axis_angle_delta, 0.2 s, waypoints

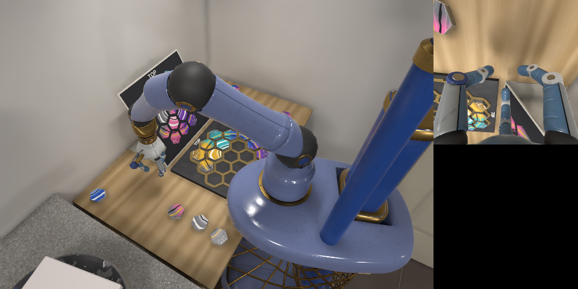R 498 -52 71, -1 0 -100, 72 -70 -1, 49, tips 0 -32 147, 28 16 146, -28 16 147. Base. Camera 168 542 892, 12 -66 -74, -99 -17 -1

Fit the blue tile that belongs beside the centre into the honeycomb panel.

position: 5.7 3.9 0.0; rotation: 0.15 -0.18 0.97 2.8; gripper: 4.9; thumb: 0.0 0.0 0.0; index: 0.0 0.0 0.0; middle: 0.0 0.0 0.0
base: 0.0 0.0 0.0
